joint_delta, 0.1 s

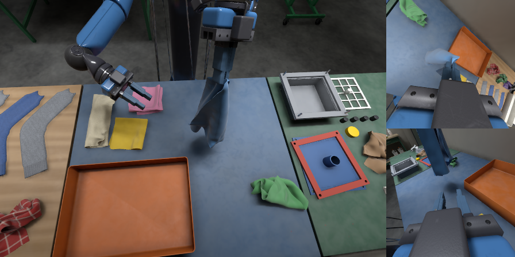R joints 19 -12 99 69 -82 -90, 438 -122 209, 42 83 -37, 89 -45 0, 30. L joints -24 8 136 -13 -110 46, 486 87 400, 57 -3 -82, 40 -86 31, 3. Torso joints 840. Base. Camera 738 10 704, -39 5 -92, 0 100 6

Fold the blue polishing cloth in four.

R470521486504506510500 L500500500500500500502 B500500500
